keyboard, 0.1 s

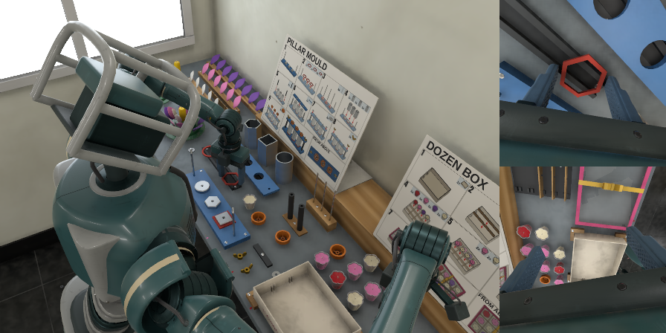R 260 760 442, 0 100 0, -66 0 -75, 110. L -71 968 1051, 0 100 1, 85 1 -52, 63. Base. Camera 992, -1 66 75, 100 1 0

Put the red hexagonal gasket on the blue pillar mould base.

L> x39
